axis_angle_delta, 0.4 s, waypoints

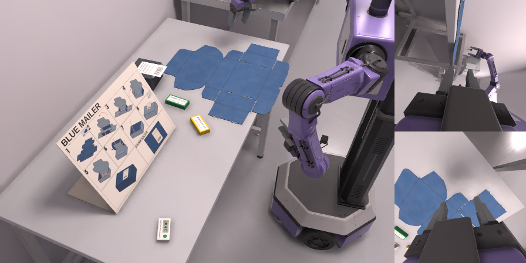R 563 -241 144, 17 -4 -98, -69 -72 -9, 65. L 285 249 30, 59 -80 0, 0 0 100, 32. Base. Camera 326 1332 1060, 18 -67 -72, -97 -26 0

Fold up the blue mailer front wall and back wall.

right position: 0.5 0.0 0.7; rotation: 0.74 0.01 -0.68 28.3
left position: 3.6 -3.8 -3.0; rotation: -0.73 -0.20 -0.66 0.1
base: 0.0 0.0 0.0
